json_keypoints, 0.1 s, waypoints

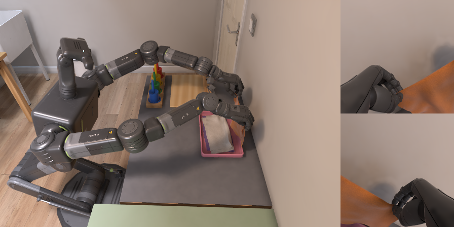R 817 31 171, 34 11 -93, 94 6 35, 0, tips 15 46 121, 21 59 125, 4 57 124, -13 54 122, -27 56 109. L 800 228 170, 35 -5 -94, -93 -9 -34, 0, tips 16 -44 122, 21 -58 125, 3 -57 125, -12 -52 122, -27 -54 109. Base. Camera 633 -726 891, -12 73 -67, 99 14 -4
{"right": {"points": [776.3, 17.3, 282.7, 807.5, 30.0, 167.1, 826.3, 31.1, 174.0], "thumb": [15.2, 46.2, 121.2], "index": [21.5, 58.8, 125.0], "middle": [4.4, 56.9, 123.8], "ring": [-12.6, 54.2, 122.0], "little": [-27.2, 55.5, 109.3]}, "left": {"points": [758.0, 233.3, 282.3, 790.5, 226.7, 166.5, 809.2, 228.5, 173.4], "thumb": [16.0, -44.1, 122.1], "index": [20.7, -58.4, 125.3], "middle": [3.4, -56.9, 125.1], "ring": [-12.4, -51.9, 122.1], "little": [-27.3, -53.5, 109.5]}, "base": [0.0, 0.0, 0.000]}

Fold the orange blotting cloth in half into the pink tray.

{"right": {"points": [777.8, 18.2, 278.4, 813.9, 31.0, 164.2, 832.3, 32.1, 171.9], "thumb": [18.7, 67.6, 109.8], "index": [19.7, 43.4, 118.5], "middle": [4.4, 51.5, 120.9], "ring": [-12.7, 54.1, 122.0], "little": [-27.0, 56.5, 109.4]}, "left": {"points": [761.0, 235.0, 278.4, 797.7, 228.4, 163.9, 816.5, 230.2, 171.6], "thumb": [19.3, -68.4, 109.5], "index": [19.5, -40.9, 118.1], "middle": [4.4, -48.6, 121.4], "ring": [-12.4, -52.5, 122.0], "little": [-27.2, -53.5, 109.5]}, "base": [0.0, 0.3, 0.000]}
